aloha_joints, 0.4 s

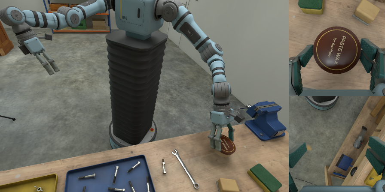R joints 72 1 33 17 -113 19, 531 -154 227, -15 27 -95, 26 94 23, 120. L joints -1 60 69 40 -52 -130, 355 660 75, 34 42 -84, 84 -53 7, 95. Torso joints 488. Camera 867 504 606, -70 -33 -63, -49 87 8
[-0.021, 1.048, 1.210, 0.700, -0.915, -2.269, 0.79, 1.258, 0.011, 0.568, 0.302, -1.969, 0.333, 1.00, 0.488]

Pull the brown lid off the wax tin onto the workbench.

[-0.121, 1.156, 1.520, 0.916, -0.971, -2.181, 0.65, 1.217, 0.026, 0.529, 0.551, -1.956, 0.570, 1.00, 0.488]
